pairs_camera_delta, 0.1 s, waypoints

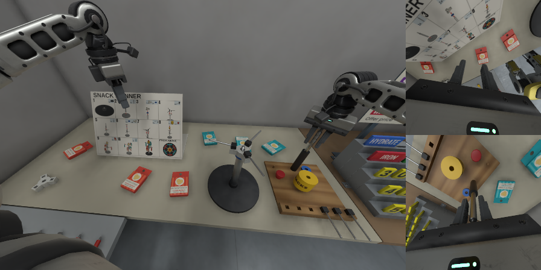R 398 26 490, 0 77 64, -70 -46 55, 24. L -266 -110 449, 0 77 64, 64 49 -59, 36. Base. Head 20 40. Camera 507, 0 -77 -64

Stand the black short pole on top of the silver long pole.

R: position x=-1 y=+0 z=+0 rotation rx=-0.2 ry=-0.6 rz=-0.2 grip=-24 | L: position x=+0 y=+0 z=+1 | base forward=+0 left=+0 turn_left=+0.0 | head pan=-0.7 tilt=-0.1
